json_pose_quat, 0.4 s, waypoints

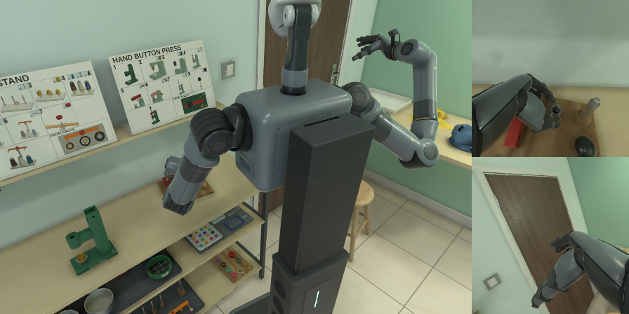R 315 -502 637, 78 46 -42, 59 -75 29, 96, tips 17 -13 122, 29 106 123, 6 107 125, -18 107 121. L 639 172 51, 22 -53 -82, -85 -52 11, 17, tips 17 -23 124, 26 -70 125, 6 -44 74, -13 -40 66. Base. Camera -571 483 946, 75 -38 -54, -46 -89 -1
{"right": {"position": [0.315, -0.502, 0.637], "rotation": [0.054, -0.766, -0.349, -0.536], "gripper": 0.096, "thumb": [0.017, -0.013, 0.122], "index": [0.029, 0.106, 0.123], "middle": [0.006, 0.107, 0.125], "ring": [-0.018, 0.107, 0.121]}, "left": {"position": [0.639, 0.172, 0.051], "rotation": [0.193, 0.840, -0.450, 0.233], "gripper": 0.017, "thumb": [0.017, -0.023, 0.124], "index": [0.026, -0.070, 0.125], "middle": [0.006, -0.044, 0.074], "ring": [-0.013, -0.040, 0.066]}, "base": [0.000, 0.000, 0.000]}

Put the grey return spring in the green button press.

{"left": {"position": [0.641, 0.167, 0.039], "rotation": [0.192, 0.842, -0.447, 0.233], "middle": [0.006, -0.044, 0.075], "ring": [-0.013, -0.041, 0.066]}}
